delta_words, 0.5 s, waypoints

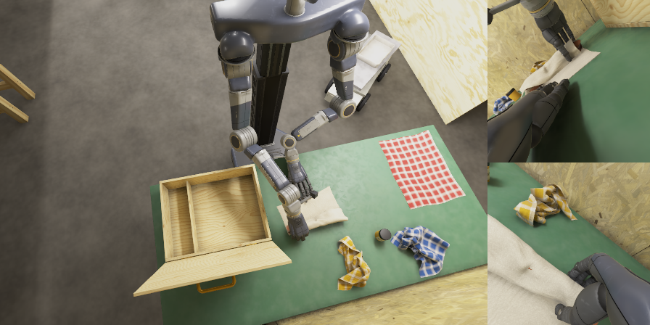R 247 1190 182, 10 99 2, 35 -2 -94, 29, tips 16 23 125, 21 66 125, 4 67 124, -13 64 122, -28 65 110. L 250 1255 396, 13 94 -31, -28 33 90, 30, tips 55 -103 75, 26 -144 97, 4 -153 101, -17 -145 98, -40 -123 85. Base. Camera 2060, 0 92 39, 100 0 0

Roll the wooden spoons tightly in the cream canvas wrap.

R down 1 tipaway 0 close 4t499503500i500498500m500500500r500497499l501498500 L right 12 up 14 away 5 tipaway 1 close 4t500500500i500500500m500508509r500501500l500500500 B500500500
